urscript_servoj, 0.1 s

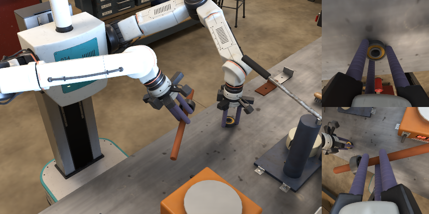R joints 122 25 77 91 90 67 -14, 671 67 199, 37 42 -83, 85 -51 12, 31. L joints -54 133 -134 89 88 89 7, 653 334 13, 0 0 -100, 7 -100 0, 49. Torso joints 631. Camera 1206 -501 865, -59 51 -63, 66 75 -1
servoj([2.1241, 0.4398, 1.3354, 1.5964, 1.5722, 1.1748, -0.2381]) # right
rq_move(188) # right
servoj([-0.9494, 2.3198, -2.3422, 1.5592, 1.5371, 1.5534, 0.1303]) # left
rq_move(148) # left
set_torso([0.631])

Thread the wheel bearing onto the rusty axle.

servoj([2.1271, 0.4421, 1.3369, 1.5988, 1.5724, 1.1759, -0.2377]) # right
rq_move(255) # right
servoj([-0.9487, 2.3186, -2.3423, 1.5591, 1.5363, 1.5537, 0.1294]) # left
rq_move(169) # left
